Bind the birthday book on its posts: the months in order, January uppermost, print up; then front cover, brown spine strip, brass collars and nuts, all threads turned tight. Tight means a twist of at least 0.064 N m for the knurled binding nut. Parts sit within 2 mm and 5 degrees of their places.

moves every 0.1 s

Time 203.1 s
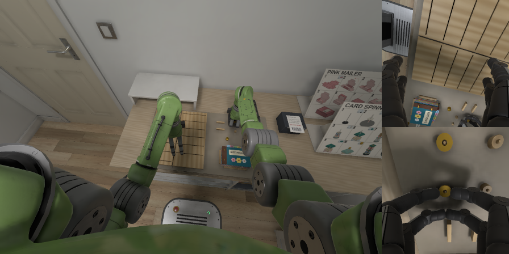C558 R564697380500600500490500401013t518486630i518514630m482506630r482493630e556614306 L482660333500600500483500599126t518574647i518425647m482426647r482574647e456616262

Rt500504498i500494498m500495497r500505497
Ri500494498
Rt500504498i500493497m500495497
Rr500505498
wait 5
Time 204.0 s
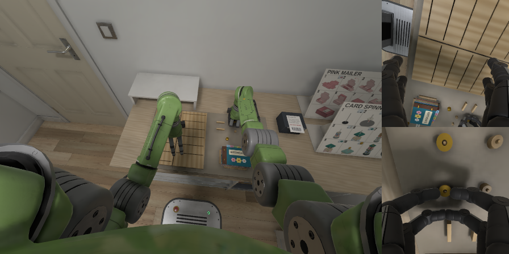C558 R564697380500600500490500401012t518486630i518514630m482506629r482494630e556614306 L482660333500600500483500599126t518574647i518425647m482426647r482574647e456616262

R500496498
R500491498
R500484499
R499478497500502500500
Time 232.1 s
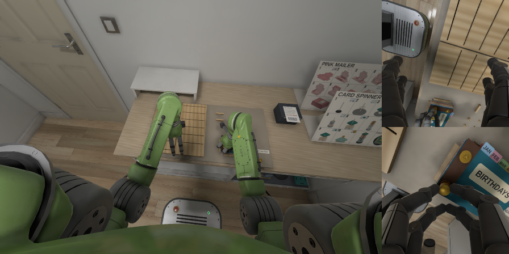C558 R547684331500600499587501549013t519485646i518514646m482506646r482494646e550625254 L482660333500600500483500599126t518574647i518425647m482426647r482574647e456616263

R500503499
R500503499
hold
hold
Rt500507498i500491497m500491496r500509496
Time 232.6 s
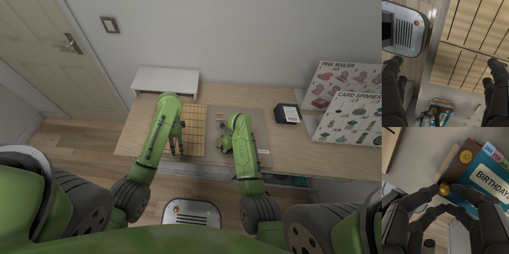C558 R547685331499600499587501549013t519485646i518514646m482506646r482494646e550625254 L482660334500600500483500599126t518574647i518425647m482426647r482574647e456616263

Rt500506498i500492497m500493497r500508496
R499500499500502500500
R498500498500512500500
R496500498501524499500
R494500498500541499500
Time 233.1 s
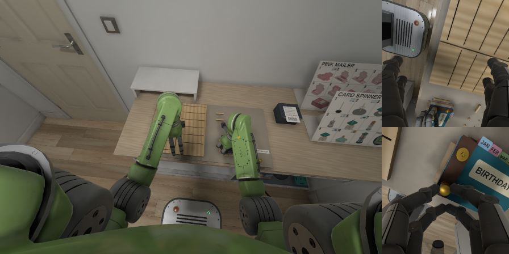C558 R546685330500600500594500534013t518485646i518514646m482506646r482494646e550626254 L482660334500600500483500599126t518574647i518425647m482426647r482574647e456616263

R492500498500553500500
R491500500500560500500t500507497i500489496m500490495r500510495
R491500502500562500500t500509497i500487495m500488494r500513494
R492500503500562500500t500510496i500485494m500486493r500515493
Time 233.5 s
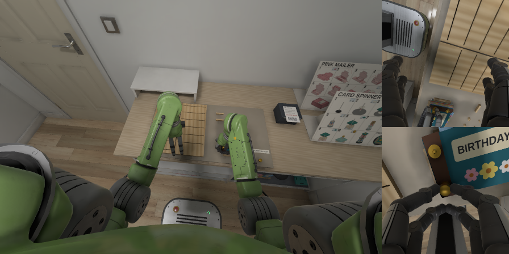C558 R543685331500600500590500457013t518486646i518514646m482506645r482495646e549629254 L482660334500600500483500599126t518574647i518425647m482426647r482574647e456616263

R493500505500562500500t500511496i500483493m500485493r500517492
R494500506500562500500t500512495i500481492m500483491r500518490
R496500507500562500500t500513494i500480491m500482490r500519489
R498500508500562500500
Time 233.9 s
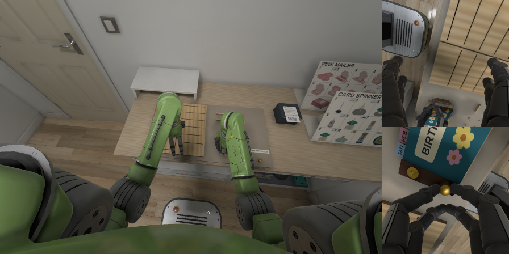C558 R540685333500600500525500403012t518486646i518514646m482506645r482495645e549631257 L482660334500600500483500599126t518574647i518425647m482426647r482574647e456616263

R499500508500562500500r500519490
R501500508500562500500
R503500507500562500500
R505500506501562500500
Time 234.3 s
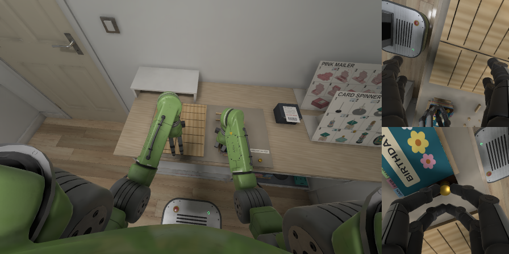C558 R541685337500600499442500419012t518486646i518514646m482506645r482495646e548633261 L482660334500600500483500599126t518574647i518425647m482426647r482574647e456616263

R506500505501562500500
R507500504500562500500
R508500502500562500500
R508500500500562500500
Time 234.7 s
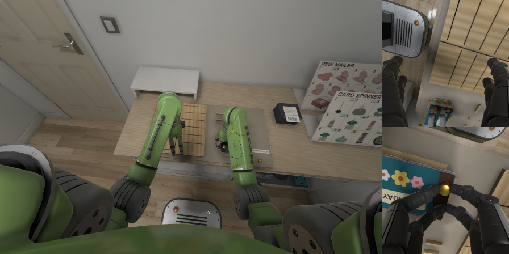C558 R544685338500600499400500493012t518486646i518513646m482506645r482495646e549635263 L482660334500600500483500599126t518574647i518425647m482426647r482574647e456616263

R508500498501562500500
R508500496501562500500
R507500495500562500500
R506500493500563500500
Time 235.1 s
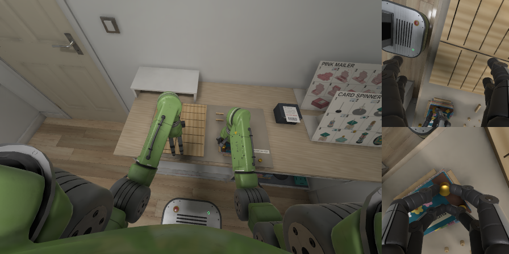C558 R547685337500600500430500571012t518485646i518513645m482506645r482495646e550637262 L482660334500600500483500599126t518574647i518425647m482426647r482574647e456616263

R505500492500563500500
R503500491500562500500
R501500491500562500500
R499500491500562500500
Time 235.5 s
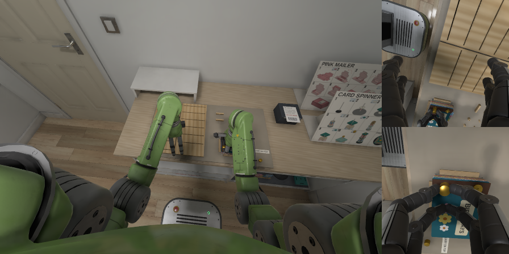C558 R549685334500600500510500599012t518485646i518513645m482506645r482495646e550639259 L482660334500600500483500599126t518574647i518425647m482426647r482574647e456616263

R497500491500558499500t500510496i500486494m500486493r500514493
R498500494500538499500t500504499i500495498m500495498r500505498
R499500497500516500500t500499500i500501500m500501500r500499500
R500500499500504500500t500499500m500501500r500499500
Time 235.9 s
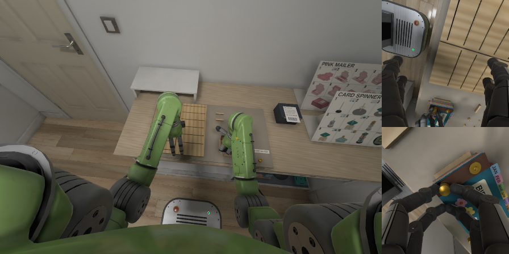C558 R548685332500600500562500579014t518484646i518515646m482507646r482494646e550641257 L482660334500600500483500599126t518574647i518425647m482426647r482574647e456616263

R500500499500497500500t500498500i500501500m500502500r500499500
R502500502500476500500t500498500i500502500m500502500r500498500
R504500505500454500500t500496500i500504500m500503500r500497500
R503499507500442500500t500498500m500503500
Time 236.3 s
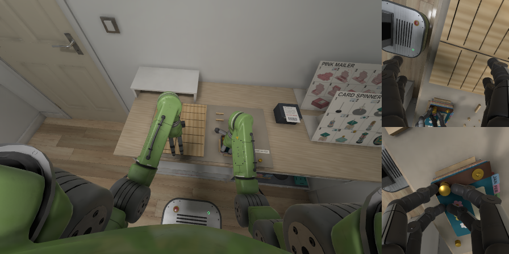C558 R549685333500600500535500594020t518481646i518517646m482509646r482492646e550640258 L482660333500600500483500599126t518574647i518425647m482426647r482574647e456616263

R501499508500440500500i500502500m500508500r500492500
R498499508500440500500t500501500m500508500r500490500
R497499508500440500500m500507501
R495500507500440500500i500500501
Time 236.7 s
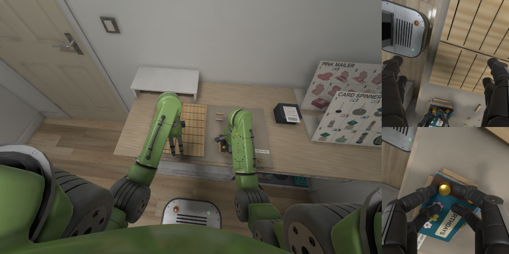C558 R548685336500600499453501588022t518481646i518519646m482517646r482483646e550638261 L482660333500600500483500599126t518574647i518425647m482426647r482574647e456616263

R494500506500441500500
R492499504500441500500
R491499502500441500500t500499500
R491499500500441501500
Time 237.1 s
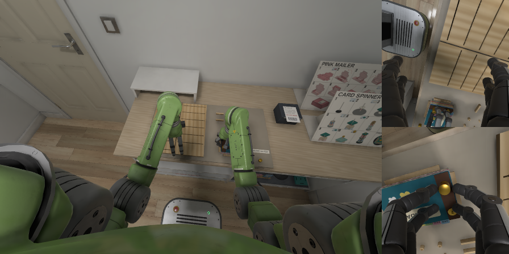C558 R545685338500600499403501524022t518481646i518519647m482519646r482481646e549636263 L482660333500600500483500599126t518574647i518425647m482426647r482574647e456616263

R491499499500440501500
R491499497501440500500
R492500495501440500500
R493500494500441500500
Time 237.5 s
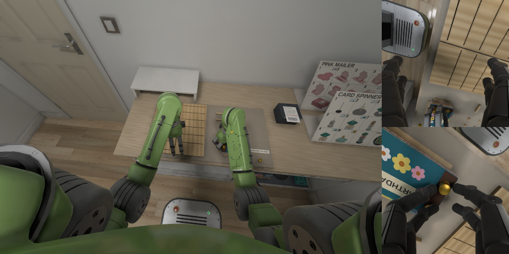C558 R542685338500600500417500444023t518480646i518519647m482519646r482481646e549635262 L482660333500600500483500599126t518574647i518425647m482426647r482574647e456616263

R494499492500441500500
R495499491500440500500
R497500491500440500500
R499500490500440500500
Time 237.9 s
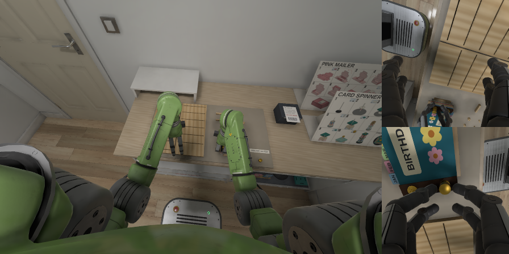C558 R540685335500600500487500401023t518480646i518519647m482519646r482481646e548633259 L482660333500600500483500599126t518574647i518425647m482426647r482574647e456616263

R501499490500441500500
R503499490500441500500
R505499491500440500500
R507500493500440500500
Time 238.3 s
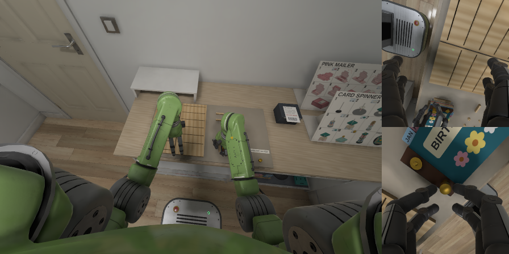C558 R541685331500600500565500424023t518480646i518519647m482519646r482481646e549631255 L482660334500600500483500599126t518574647i518425647m482426647r482574647e456616263

R508500494500441500500
R508499496500441500500
R509500497500440500500
R509500500500440500500
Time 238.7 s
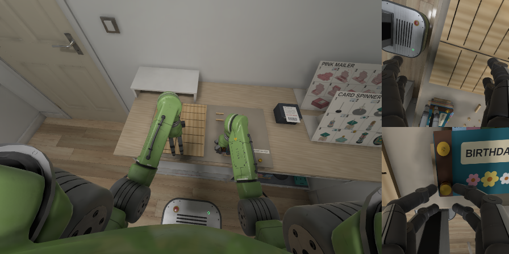C558 R544685330500600500600500498023t518480646i518519647m482519646r482481646e550629253 L482660334500600500483500599126t518574647i518425647m482426647r482574647e456616263

R509500501500444500500
R505499501500464500500
R502499500500485500500
hold
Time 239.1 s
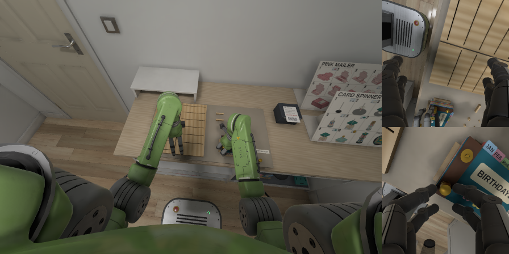C558 R547685330500600500587500549023t518480646i518519647m482519646r482481646e550627254 L482660334500600500483500599126t518574647i518425647m482426647r482574647e456616263

hold
R500498499t500502500i500497499m500497500r500502500
R500498499501501500500t500504500i500494499m500495500r500504500
R500498499i500495500
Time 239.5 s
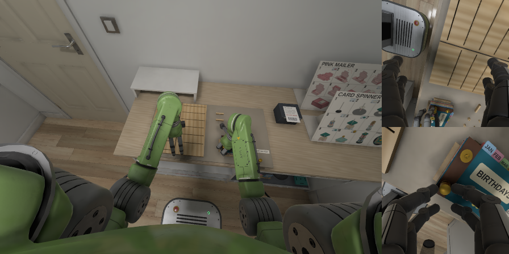C558 R547685330500600500587500549017t518483646i518516646m482516647r482483646e550627253 L482660334500600500483500599126t518574647i518425647m482426647r482574647e456616263

R499499499500505500500t500504500m500497500r500504500
R496499498500524500500t500503499i500494498m500494498r500506498e500495499 Le500501500
R493500497500545500500t500513494i500479490m500480490r500520491
R491500498500557500500t500522489i500468481m500470482r500529483
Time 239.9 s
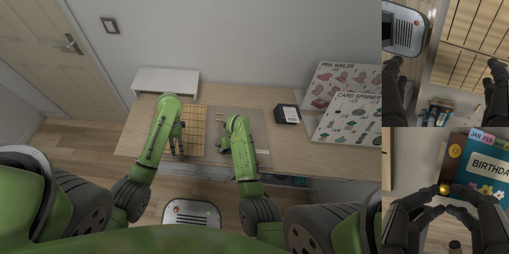C558 R545686330500600500600500509012t518485646i518514646m482505642r482494643e550627253 L482661334500600500483500599126t518574647i518425647m482426647r482574647e456617263

R490500499500559500500t500520490i500471484m500478487r500522488
R491500501500560500500t500519491m500481490r500519490
R491500503500560501500t500518492i500473486m500482491r500518491
R492499505501560501500i500473487r500517491
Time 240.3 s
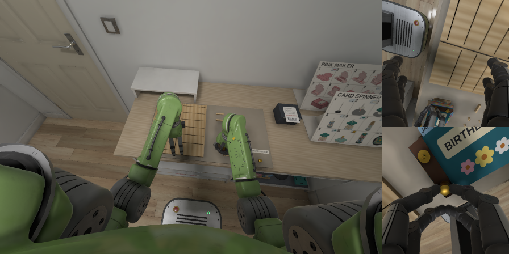C558 R541686331500600500573500432011t518486645i518513646m482505643r482494643e549630254 L482661334500600500483500599126t518574647i518425647m482426647r482574647e456617263

R493499506500559500500t500517492i500474487m500483491r500516491
R495500507500559500500t500516493i500475488m500484492r500515492
R497500508500560500500t500515494i500477489m500486493r500514493
R499499509501560501500t500514494i500478490m500487493r500513494
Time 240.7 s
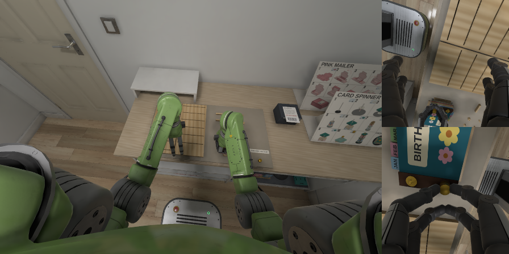C558 R540686334500600500498500400012t518486646i518514646m482505643r482494643e548632258 L482661334500600500483500599126t518574647i518425647m482426647r482574647e456617263

R501500509501560501500r500512494
R503500508500560500500t500513494i500480491m500488494r500511494
R504499508500559500500t500512495i500481492m500489495r500510495
R506500507500559500500m500490495
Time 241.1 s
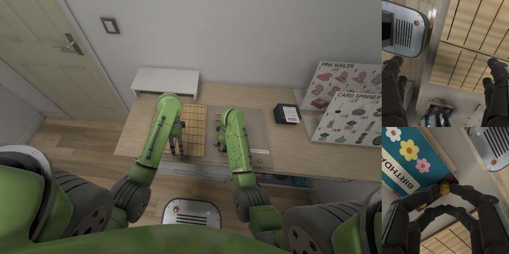C558 R541686338500600500424500434012t518486646i518514646m482505643r482494643e548634261 L482661334500600500483500599126t518574647i518425647m482426647r482574647e456617263

R507499505501560500500
R509499503501560500500i500482492
R509500501501560500500t500512495m500491496r500509496
R509500499500559501500
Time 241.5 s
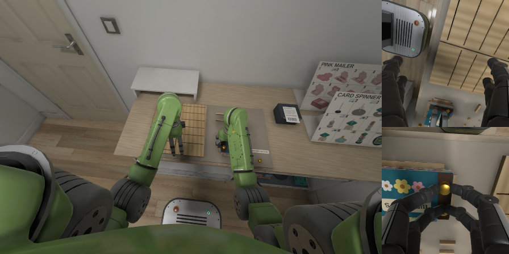C558 R545686339500600500401500513012t518485646i518514646m482505643r482494643e549636263 L482661334500600500483500599126t518574647i518425647m482426647r482574647e456617263

R509500497500560501500
R509500496500560500500t500511495i500483493r500508496
R508500494500560500500m500492496
R506500492500559500500
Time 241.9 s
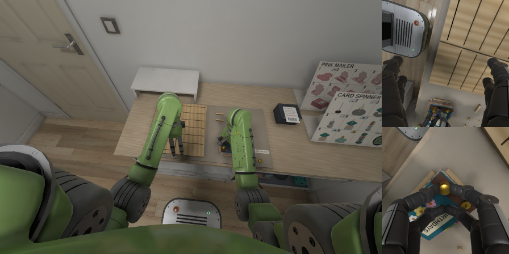C558 R548686337500600500444500583012t518485646i518514646m482505643r482494643e550638261 L482661334500600500483500599126t518574647i518425647m482426647r482574647e456617263

R504500491501559500500m500491496r500509496
R503500490500560500500t500512495i500482492m500490495
R501500490500560500500r500510495
R499500490500560500500
